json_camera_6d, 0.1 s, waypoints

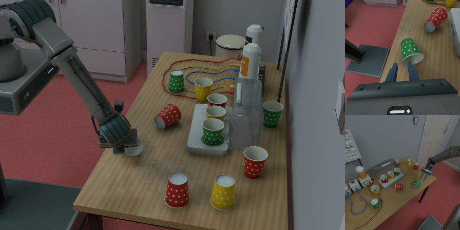R -163 93 1329, -5 25 97, 100 -4 6, 27. Base. Camera 856, 2 -85 -53
{"arm": {"position": [-0.163, 0.093, 1.329], "rotation": [-0.057, -0.967, 0.249, 0.997, -0.044, 0.058], "gripper": 0.027}, "base": [0.000, 0.000, 0.000]}

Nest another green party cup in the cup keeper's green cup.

{"arm": {"position": [-0.163, 0.096, 1.345], "rotation": [-0.047, -0.965, 0.258, 0.998, -0.037, 0.043], "gripper": 0.027}, "base": [0.000, 0.000, 0.000]}
